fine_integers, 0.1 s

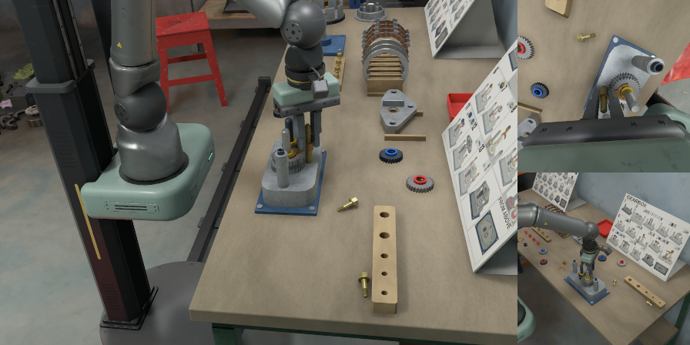R 427 -146 92, 0 0 -100, -88 -47 0, 17. Camera 550 -1071 638, -20 81 -55, 98 18 -9
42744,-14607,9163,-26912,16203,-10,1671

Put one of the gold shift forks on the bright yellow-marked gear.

42745,-14605,9072,-26910,16202,-3,3171
